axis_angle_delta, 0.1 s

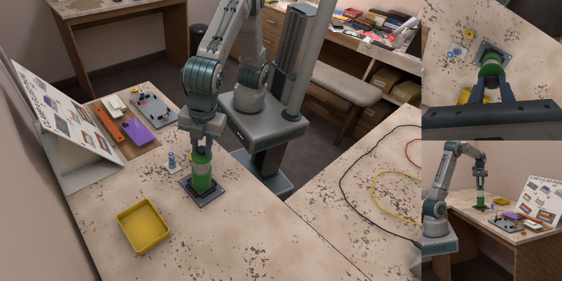R 452 354 1031, 1 0 -100, -72 69 -1, 27. Camera 645 785 1532, -32 -63 -70, -90 43 3

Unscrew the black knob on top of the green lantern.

position: 0.0 0.0 0.1; rotation: 0.00 0.00 1.00 28.0; gripper: 0.0
